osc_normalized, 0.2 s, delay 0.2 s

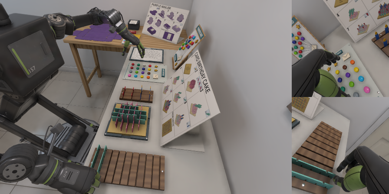R 487 -334 59, 8 14 -99, 100 1 8, 2, tips 15 34 124, 16 59 126, 6 44 74, -10 40 66, -21 39 60. L 430 325 161, -1 -1 -100, -99 -12 1, 96, tips 15 12 123, 21 -106 124, 4 -106 125, -13 -107 122, -28 -104 102. Base. Camera 667 -439 591, -13 70 -70, 97 22 5

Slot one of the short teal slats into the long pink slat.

[0.002, 0.004, 0.000, 0.000, 0.000, 0.000, 0.95, 0.000, 0.000, 0.000, 0.000, 0.000, 0.000, 0.000, 0.000, 0.000, 0.000, 0.000, 0.000, 0.000, 0.000, 0.000, 0.000, 0.000, 0.000, 0.000, 0.000, 0.000, -1.00, 0.000, 0.000, 0.000, 0.000, 0.000, 0.000, 0.000, 0.000, 0.000, 0.000, 0.000, 0.000, 0.000, 0.000, 0.000, 0.000, 0.000, 0.000]
